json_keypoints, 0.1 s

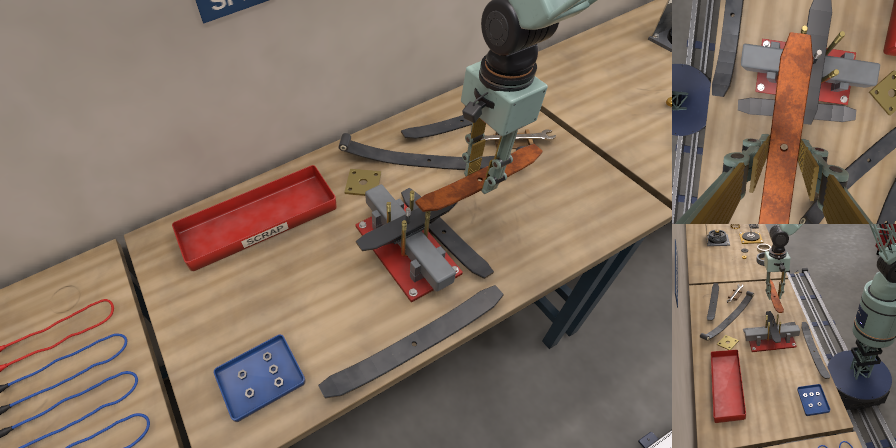R 713 -1 206, 1 2 -100, 100 -1 1, 44. Base. Camera 224 539 960, 57 -23 -79, -48 -87 -9
{"arm": {"points": [712.5, -3.6, 326.3, 681.1, -1.1, 206.2, 745.2, -1.5, 206.5]}, "base": [0.0, 0.0, 0.000]}

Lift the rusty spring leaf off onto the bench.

{"arm": {"points": [699.0, -60.0, 313.7, 671.6, -59.7, 193.7, 726.4, -60.2, 193.6]}, "base": [-0.1, 0.0, 0.000]}
